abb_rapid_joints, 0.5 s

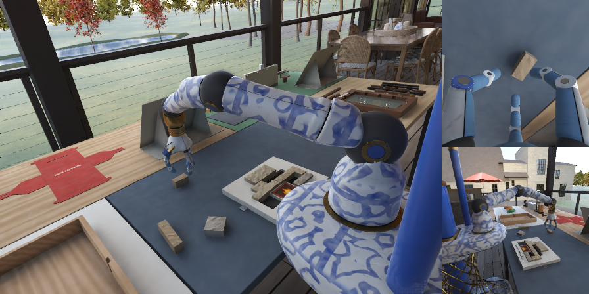R joints -23 71 -43 57 45 65 -10, 679 42 72, 2 -1 -100, 99 -10 2, 59, tips 0 -37 147, 33 19 147, -33 19 147. Torso joints 582. Base. Camera -72 534 600, 65 -61 -46, -71 -69 -10
MoveAbsJ [-22.7,70.8,-43.2,57.0,44.8,65.3,-10.1], vmax, fine, tool0;
g_MoveTo 59.1;
Set_thumb [0.0,-37.4,146.6];
Set_index [32.6,18.6,146.6];
Set_middle [-32.7,19.0,146.6];
Set_torso [582.5];
Set_base [0.0,0.0,0.0];

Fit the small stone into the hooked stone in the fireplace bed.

MoveAbsJ [-19.0,77.1,-42.5,42.6,44.3,71.4,-4.1], vmax, fine, tool0;
Set_index [32.4,18.9,146.5];
Set_middle [-32.8,18.9,146.7];
Set_base [-0.2,0.2,0.0];
